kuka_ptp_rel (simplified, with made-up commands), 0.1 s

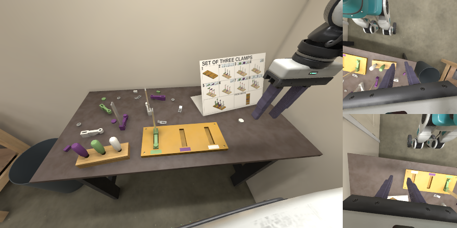R joints 113 80 -88 120 -74 109 -130, 338 -370 1068, 1 0 -100, 15 99 0, 50. L joints 141 71 -108 118 -61 109 -117, 325 330 1130, 0 0 -100, -24 97 0, 34. Torso joints 369. Base. Camera 148 -18 1340, 68 -15 -72, -22 -97 0

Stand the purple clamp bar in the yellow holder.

R: PTP_REL {A1 -0.02, A2 -0.04, A3 -0.04, A4 -0.07, A5 -0.03, A6 -0.02, A7 -0.04}
L: PTP_REL {A1 -0.04, A2 -0.06, A3 -0.03, A4 -0.06, A5 -0.02, A6 -0.03, A7 -0.03}
SET_base({forward 0.6, left 0.0, turn_left -0.06})
